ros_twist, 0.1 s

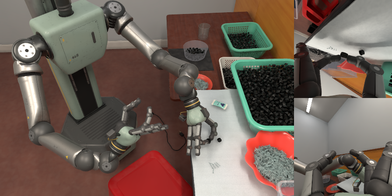R 642 -76 214, 1 76 65, 100 -1 0, 35, tips 0 -28 145, 23 103 129, 0 25 147, -23 103 129. L 830 79 36, 72 -15 -68, 5 99 -16, 13, tips 0 18 129, 23 -94 136, 0 -13 131, -23 -91 138. Camera 1073 -409 813, -54 44 -72, 68 73 -6

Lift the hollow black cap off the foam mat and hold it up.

right_twist: {linear: {x: -0.002, y: 0.003, z: 0.002}, angular: {x: 0.00, y: 0.00, z: 0.00}}
right_gripper: {position: 0.035}
right_thumb: {thumb_x: 0.000, thumb_y: 0.000, thumb_z: 0.000}
right_index: {index_x: 0.000, index_y: 0.000, index_z: 0.000}
right_middle: {middle_x: 0.000, middle_y: 0.000, middle_z: 0.000}
right_ring: {ring_x: 0.000, ring_y: 0.000, ring_z: 0.000}
left_twist: {linear: {x: -0.089, y: 0.052, z: -0.041}, angular: {x: 0.00, y: 0.00, z: 0.00}}
left_gripper: {position: 0.000}
left_thumb: {thumb_x: 0.000, thumb_y: 0.000, thumb_z: 0.000}
left_index: {index_x: 0.000, index_y: 0.000, index_z: 0.000}
left_middle: {middle_x: 0.000, middle_y: 0.000, middle_z: 0.000}
left_ring: {ring_x: 0.000, ring_y: 0.000, ring_z: 0.000}
